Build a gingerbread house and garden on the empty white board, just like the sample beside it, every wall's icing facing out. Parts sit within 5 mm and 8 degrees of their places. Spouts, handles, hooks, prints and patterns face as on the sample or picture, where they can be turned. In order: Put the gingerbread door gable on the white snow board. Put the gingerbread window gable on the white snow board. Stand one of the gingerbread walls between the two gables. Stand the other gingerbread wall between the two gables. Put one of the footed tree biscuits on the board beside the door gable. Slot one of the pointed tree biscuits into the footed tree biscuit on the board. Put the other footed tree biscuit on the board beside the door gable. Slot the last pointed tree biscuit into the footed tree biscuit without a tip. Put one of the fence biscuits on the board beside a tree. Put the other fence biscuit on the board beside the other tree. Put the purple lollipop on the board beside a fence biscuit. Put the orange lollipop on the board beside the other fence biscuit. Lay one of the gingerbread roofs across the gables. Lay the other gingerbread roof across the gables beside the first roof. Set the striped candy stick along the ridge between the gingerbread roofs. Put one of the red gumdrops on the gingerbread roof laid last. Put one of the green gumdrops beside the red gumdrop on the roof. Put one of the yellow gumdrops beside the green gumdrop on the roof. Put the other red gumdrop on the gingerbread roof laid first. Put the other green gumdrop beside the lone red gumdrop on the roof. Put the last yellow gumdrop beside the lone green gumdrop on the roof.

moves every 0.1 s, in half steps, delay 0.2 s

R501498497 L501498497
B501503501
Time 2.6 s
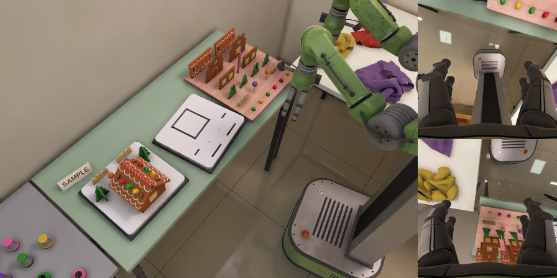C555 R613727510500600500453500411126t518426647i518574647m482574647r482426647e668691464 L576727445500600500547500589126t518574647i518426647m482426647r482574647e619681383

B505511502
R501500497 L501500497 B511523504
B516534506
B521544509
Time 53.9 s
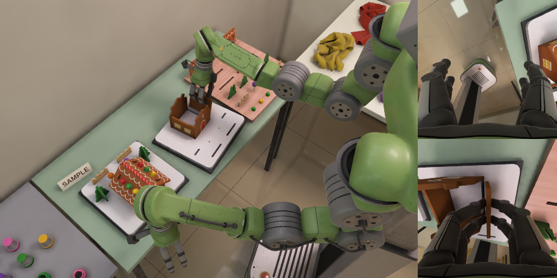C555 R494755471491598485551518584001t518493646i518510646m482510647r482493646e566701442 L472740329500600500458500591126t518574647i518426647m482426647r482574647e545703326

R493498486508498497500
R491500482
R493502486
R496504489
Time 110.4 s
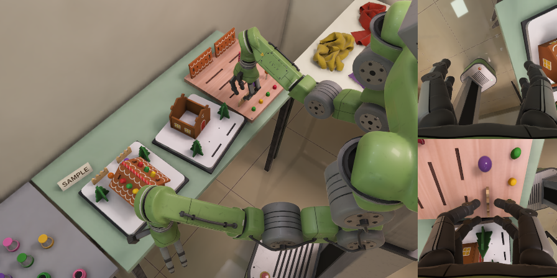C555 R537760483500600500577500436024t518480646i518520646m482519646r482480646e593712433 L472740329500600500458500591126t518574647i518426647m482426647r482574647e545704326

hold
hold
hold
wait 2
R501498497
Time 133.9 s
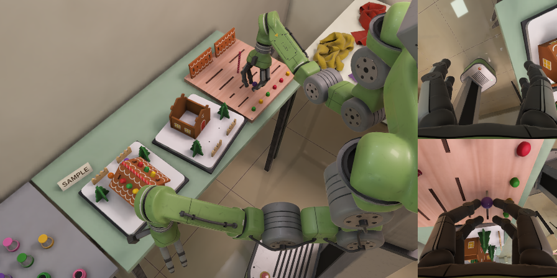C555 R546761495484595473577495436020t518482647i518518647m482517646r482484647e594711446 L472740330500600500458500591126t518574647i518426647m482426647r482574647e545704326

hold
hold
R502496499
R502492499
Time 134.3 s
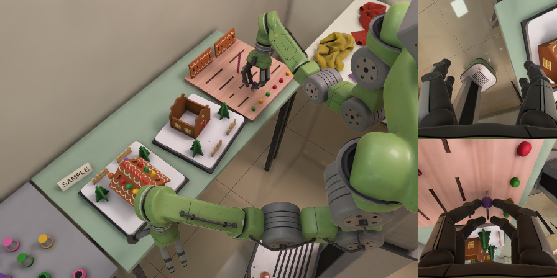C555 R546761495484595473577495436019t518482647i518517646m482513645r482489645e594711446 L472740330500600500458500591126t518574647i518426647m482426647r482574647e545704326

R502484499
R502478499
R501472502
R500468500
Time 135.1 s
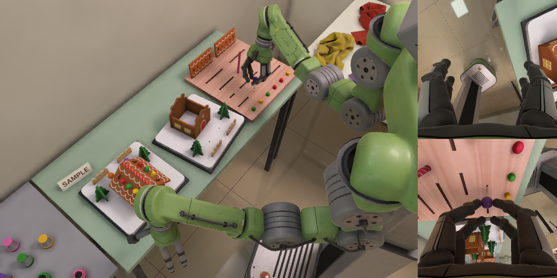C555 R545754495484595473576495435019t518482647i518517646m482513645r482489645e594707446 L472740330500600500458500591126t518574647i518426647m482426647r482574647e545704326

R434460424505544492500e490500457
R423460413506552493500e488504455
R424464409506556493500e489508457
R426470410505558496500
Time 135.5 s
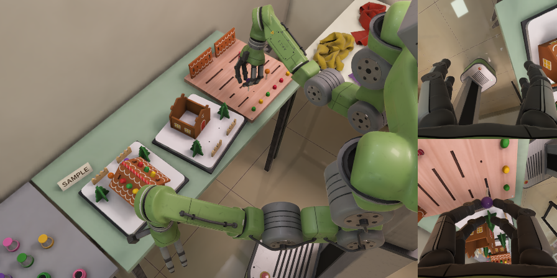C555 R535746484483597480559494419019t518482647i518517646m482513645r482489645e593706439 L472740330500600500458500591126t518574647i518426647m482426647r482574647e545704326

R435484411504560499500
R442498411504562499500
R450512412504564500500
R453520413503566503500
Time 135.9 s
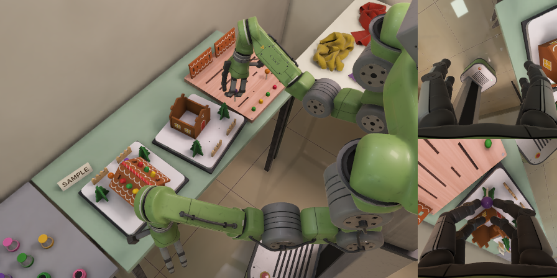C555 R520740466481598492522497402019t518482647i518517646m482513645r482489645e590710431 L472740329500600500458500591126t518574647i518426647m482426647r482574647e545704326

R456526416502564506500
R456528420503562508500
R458530432503552508500
R461528446503540508500
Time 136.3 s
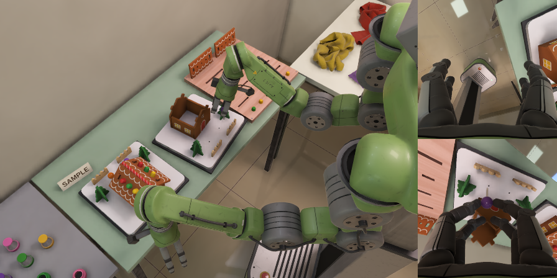C555 R509744449479598505477500403019t518482647i518517646m482513645r482489645e588718424 L472740329500600500458500591126t518574647i518426647m482426647r482574647e545704326

R470526466500524506500
R481522484500512504500
R492516495
R499508498500502500500
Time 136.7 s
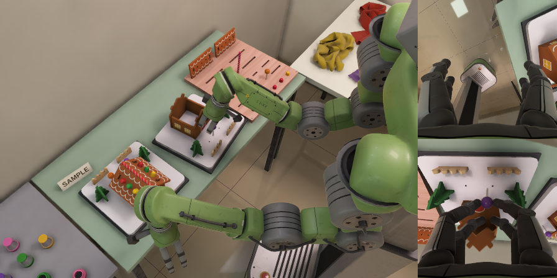C555 R501750437478596514450501413019t518482647i518517646m482513645r482489645e584723420 L472740329500600500458500591126t518574647i518426647m482426647r482574647e545704326

R503504501
hold
hold
hold
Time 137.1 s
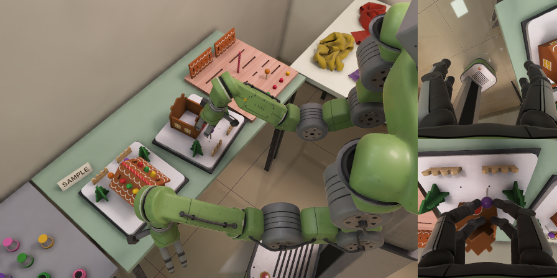C555 R500753437478596514448501415019t518482647i518517646m482513645r482489645e584724419 L472740329500600500458500591126t518574647i518426647m482426647r482574647e545704326

R498506494502500499500
R495512491504498499500
R495512493
R499506498
hold
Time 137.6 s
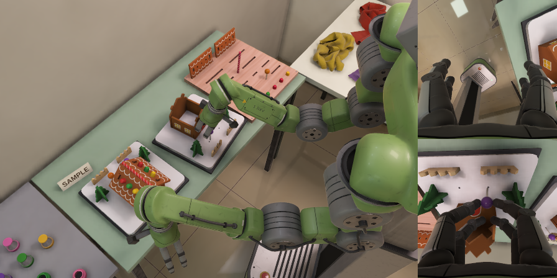C555 R499754436478596515448502414019t518482647i518517646m482513645r482489645e583724419 L472740329500600500458500591126t518574647i518426647m482426647r482574647e545704326

hold
hold
hold
R501502502499502498500
R499504503
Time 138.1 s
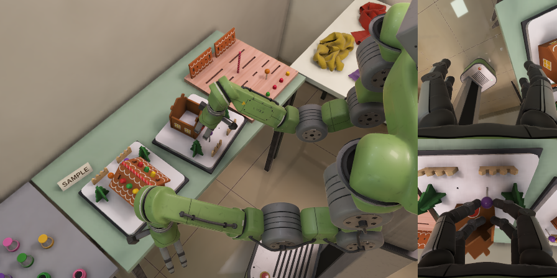C555 R499755436478596516449502414019t518482647i518517646m482513645r482489645e583725419 L472740329500600500458500591126t518574647i518426647m482426647r482574647e545704326

R499506503
R501506502
R503508501
R503510501
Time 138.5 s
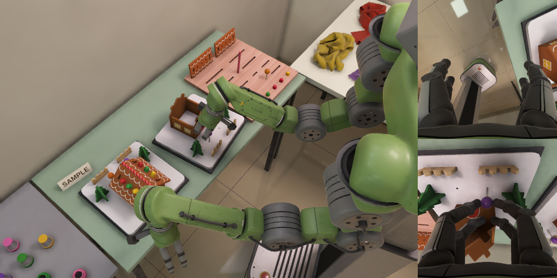C555 R498756436479597516448503415019t518482647i518517646m482513645r482489645e583725419 L472740329500600500458500591126t518574647i518426647m482426647r482574647e545704326

R503514501
R503512501
R502506499
hold
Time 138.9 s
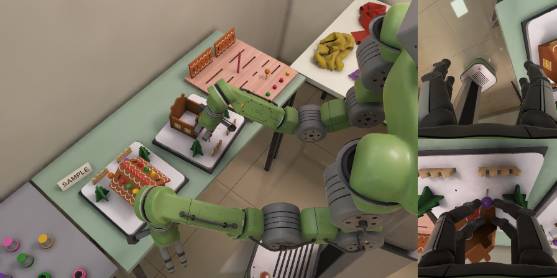C555 R498759436479597516448503415019t518482647i518517646m482513645r482489645e583725419 L472740329500600500458500591126t518574647i518426647m482426647r482574647e545704326

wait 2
Rt500502499i500497499
Rt500501500i500499500
R503500501t500499500i500501500m500501500r500499500
Rt500498500i500502500m500502500r500498500
Rt500497500i500503500m500503500r500497500
Rt500497500i500503500m500504500r500496500
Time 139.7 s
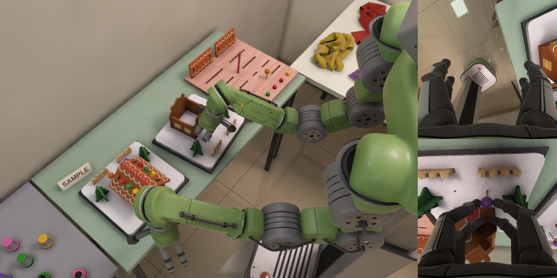C555 R498759436479597516448503415020t518482647i518518646m482513645r482489645e583726419 L472740329500600500458500591126t518574647i518426647m482426647r482574647e545704326

Rt500492500i500509500m500511501r500488501
Rt500491499i500510500m500514501r500485501
Rt500492499m500512501r500486501
Rt500496500r500491501
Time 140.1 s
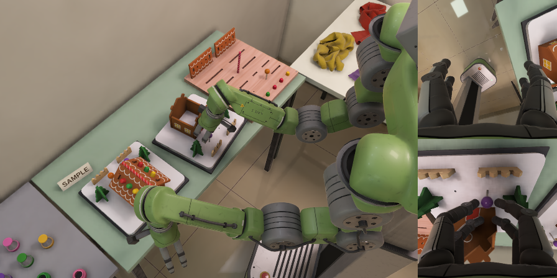C555 R498760436479597516448503415028t518477647i518521646m482517645r482484645e583726419 L472740329500600500458500591126t518574647i518426647m482426647r482574647e545704326

hold
Rm500502501
R503494501
R503488501
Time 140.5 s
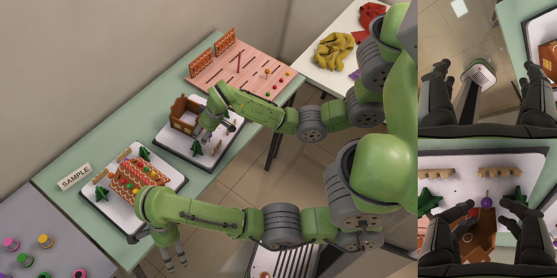C555 R498760436479597516448503415044t518470646i518530646m482529646r482471646e583726419 L472740329500600500458500591126t518574647i518426647m482426647r482574647e545704326

R508474505
R516458515
R531440531
R544428550500502500500
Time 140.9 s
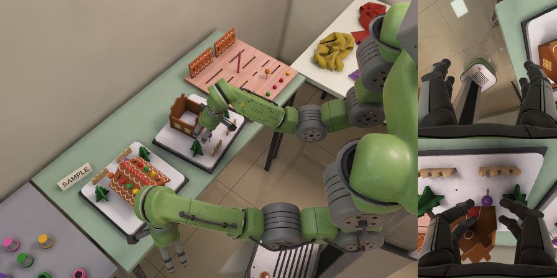C555 R499757436479597516448503415044t518470647i518530646m482530647r482470646e583725419 L472740329500600500458500591126t518574647i518426647m482426647r482574647e545704326

R553430570500504500500
R555444591500504500500
R548466608500504500500
R539488622500506500500
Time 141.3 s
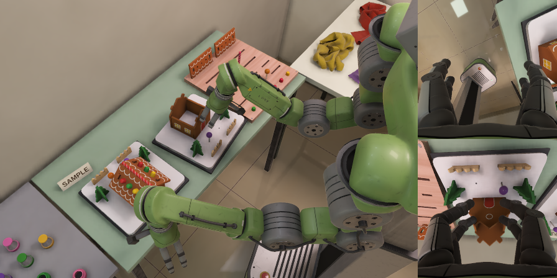C555 R506744446479596516447502415044t518470647i518530646m482530647r482470646e586721421 L472740329500600500458500591126t518574647i518426647m482426647r482574647e545704326

R531506629500506500500e496490542
R531514631500506500500
R541518623500506500500
R560520612503506501500
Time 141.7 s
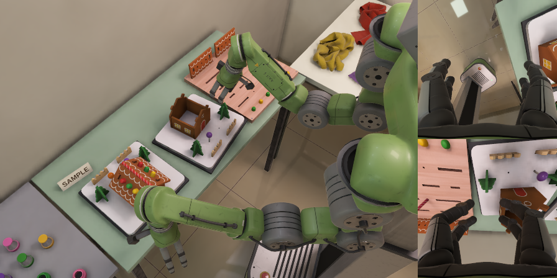C555 R514740470479596516444501417044t518470647i518530646m482530647r482470646e587718429 L472740329500600500458500591126t518574647i518426647m482426647r482574647e545704326

R582520600503506501500
R600520587503506501500
R611518581500506500500
R615520575500506500500
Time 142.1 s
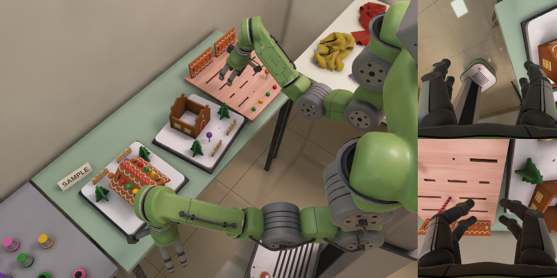C555 R526745493479596516441501419044t518470647i518530646m482530647r482470646e590719436 L472740330500600500458500591126t518574647i518426647m482426647r482574647e545704326

R611522570500506500500
R599524561502506499500
R577524548502506499500
R553522534
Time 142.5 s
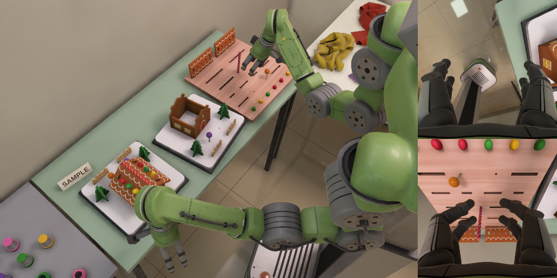C555 R548749509479596517438500422044t518470647i518530646m482530647r482470646e598721439 L472740329500600500458500591126t518574647i518426647m482426647r482574647e545704326

R530520517500502500500
R513514506
hold
R501502497
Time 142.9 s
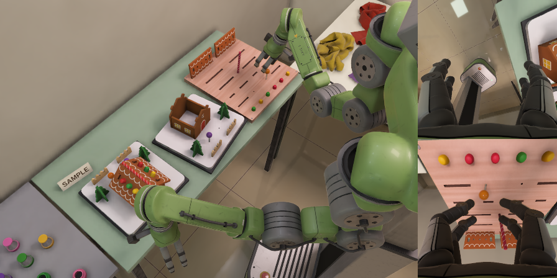C555 R560754517479596517436500423044t518470647i518530646m482530647r482470646e601722440 L472740330500600500458500591126t518574647i518426647m482426647r482574647e545704326

hold
hold
hold
R501516508489500498500t500506500i500495500m500494500r500505500
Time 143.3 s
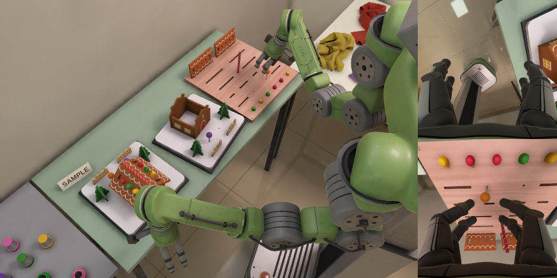C555 R560755517479596517436500423044t518470647i518530646m482530647r482470646e602723440 L472740330500600500458500591126t518574647i518426647m482426647r482574647e545704326

R499532515478500498500t500511500i500489500m500488500r500511500
R499534513480500499500t500512500i500488500m500488500r500512500
R500526504491500499500t500511500i500488500m500489500r500512500
R502512499497500499500t500504499i500496499m500495498r500505499
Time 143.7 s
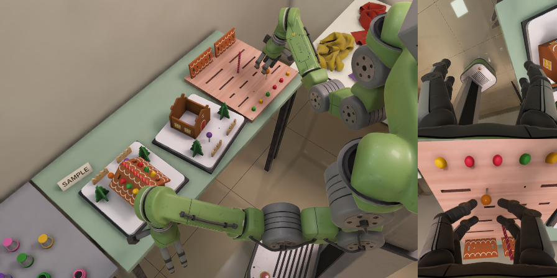C555 R560759519480598508436493424031t518477647i518524646m482523647r482476647e600721444 L472740329500600500458500591126t518574647i518426647m482426647r482574647e545704326

Rt500501500i500500501m500498500r500501500
Rt500502500i500498500m500498500r500501500
Rt500505499i500494498m500495499r500505499
Ri500493498
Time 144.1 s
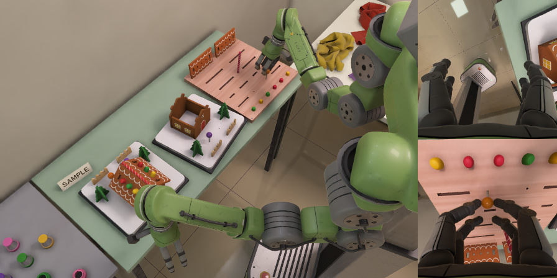C555 R560762519481598505436492424021t518482647i518519647m482516646r482483646e600721447 L472740330500600500458500591126t518574647i518426647m482426647r482574647e545704326

Ri500493498
Rm500498499
hold
hold
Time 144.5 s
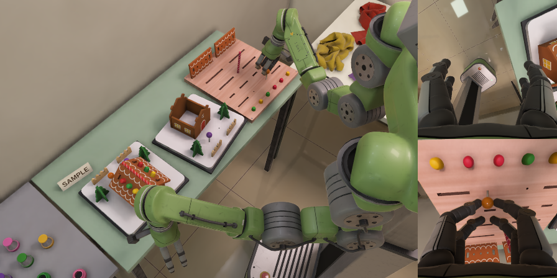C555 R560762519481598506436492424019t518484647i518518647m482512645r482488645e600721447 L472740330500600500458500591126t518574647i518426647m482426647r482574647e545704326

R501494497
R502490499
R500484500
R501478502
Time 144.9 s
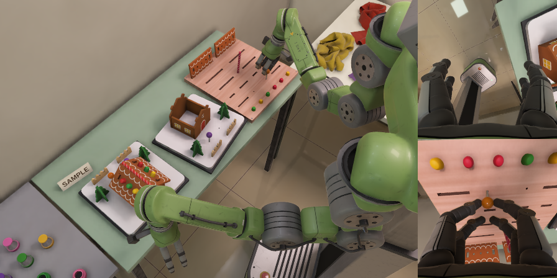C555 R560761519481598506436492424019t518484647i518518647m482511645r482488645e600721447 L472740330500600500458500591126t518574647i518426647m482426647r482574647e545704326

R501472502
R501466502
R490462497
R476456494
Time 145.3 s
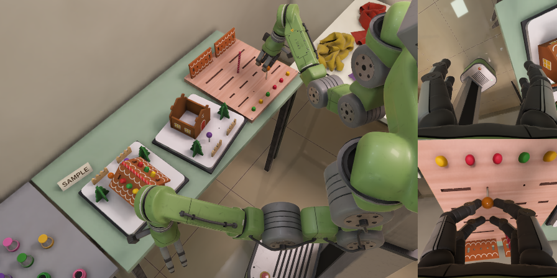C555 R560757520481598506436492424019t518484647i518518647m482511645r482488645e599720448 L472740330500600500458500591126t518574647i518426647m482426647r482574647e545704326

R454450485
R434442477
R416436469
R408436459
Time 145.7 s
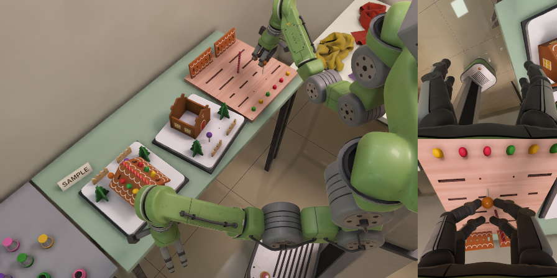C555 R553748518481598506436492424019t518484647i518518647m482511645r482488645e597716449 L472740330500600500458500591126t518574647i518426647m482426647r482574647e545704326

R412446441501498502500
R421460425501496502500
R435478405503496501500
R445488390503496501500
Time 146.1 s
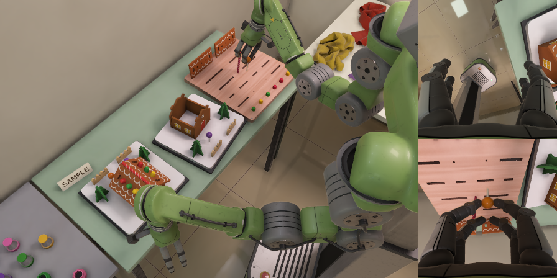C555 R535736508481598506436492423019t518484647i518518647m482511645r482488645e589710450 L472740330500600500458500591126t518574647i518426647m482426647r482574647e545704326

R450496382503494501500
R451498379503494501500
R451500379503494501500
R451500379
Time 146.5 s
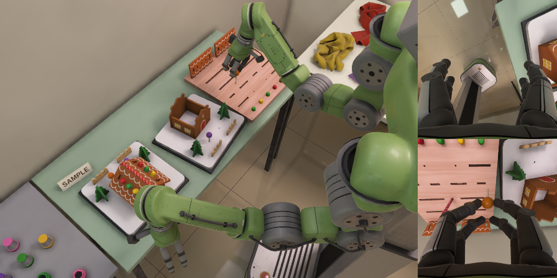C555 R523734486480598508439494421019t518484647i518518647m482511645r482488645e586711439 L472740329500600500458500591126t518574647i518426647m482426647r482574647e545704326

R453502379500494500500
R456506386503494501500
R464520409503492501500
R477538438503492501500
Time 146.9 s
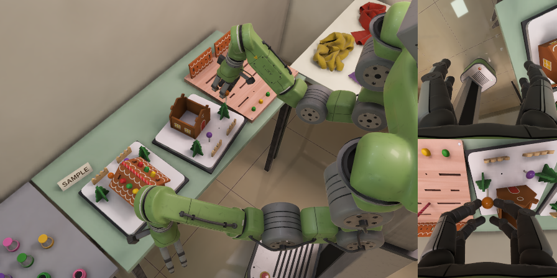C555 R513734462480597509442496419019t518484647i518518647m482511645r482488645e585714429 L472740329500600500458500591126t518574647i518426647m482426647r482574647e545704326

R492558471504492500500
R501568497504494500500
R506560511503494501500
R509546512
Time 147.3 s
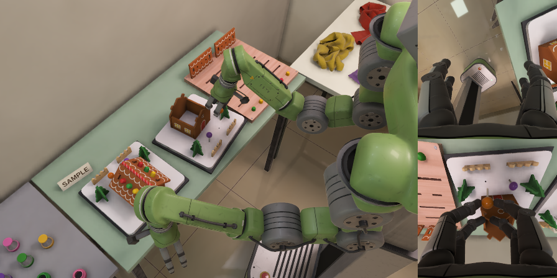C555 R509744450479597512446499416019t518484647i518518647m482511645r482488645e585720424 L472740329500600500458500591126t518574647i518426647m482426647r482574647e545704326

R507528506501498502500
R503516503
hold
R502500499
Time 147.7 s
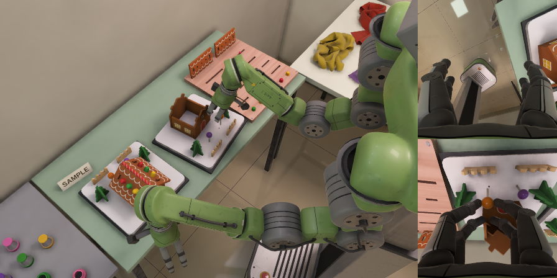C555 R509752452478597512448499415019t518484647i518518647m482511645r482488645e588726423 L472740329500600500458500591126t518574647i518426647m482426647r482574647e545704326

hold
hold
R499506496502500499500
R497512491504500500500
R497512492
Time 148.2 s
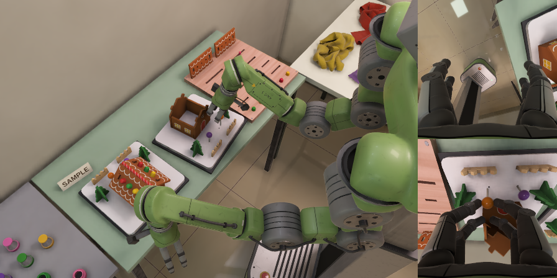C555 R509753452478597512448499415019t518484647i518518647m482511645r482488645e589727423 L472740329500600500458500591126t518574647i518426647m482426647r482574647e545704326

R499508498
hold
hold
hold
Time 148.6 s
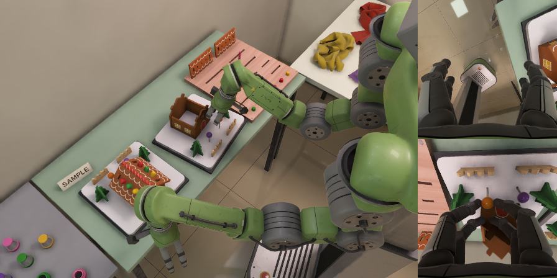C555 R508755451478597514448501415019t518484647i518518647m482511645r482488645e589728423 L472740329500600500458500591126t518574647i518426647m482426647r482574647e545704326

hold
R502502499
R500504500
R501506502
R501506502
R503508501
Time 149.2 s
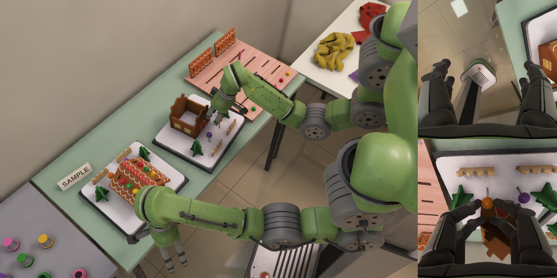C555 R508756451478597514448501415019t518484647i518518647m482511645r482488645e589728423 L472740329500600500458500591126t518574647i518426647m482426647r482574647e545704326

R502510499
R502514499
R502512499
R502508499
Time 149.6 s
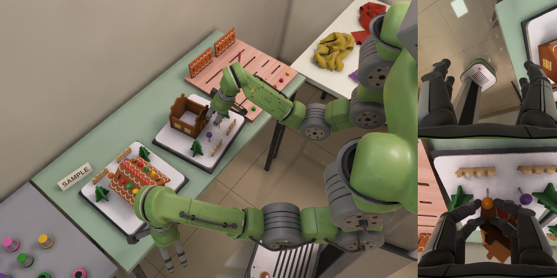C555 R508758452478597514448501415019t518484647i518518647m482511645r482488645e589729423 L472740329500600500458500591126t518574647i518426647m482426647r482574647e545704326

hold
hold
hold
Rt500502499i500497499
